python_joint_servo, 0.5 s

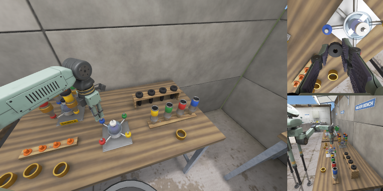R joints -73 110 80 114 68 91 9, 645 96 176, 1 0 -100, -78 -63 -1, 27. Torso joints 618. Base. Head -17 40. Camera 237 -25 598, 73 -22 -64, -29 -96 0
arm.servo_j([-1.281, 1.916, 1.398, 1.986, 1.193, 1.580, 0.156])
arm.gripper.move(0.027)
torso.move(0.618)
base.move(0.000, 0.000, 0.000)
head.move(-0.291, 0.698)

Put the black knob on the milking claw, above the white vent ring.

arm.servo_j([-1.241, 1.900, 1.348, 2.049, 1.177, 1.608, -0.330])
arm.gripper.move(0.019)
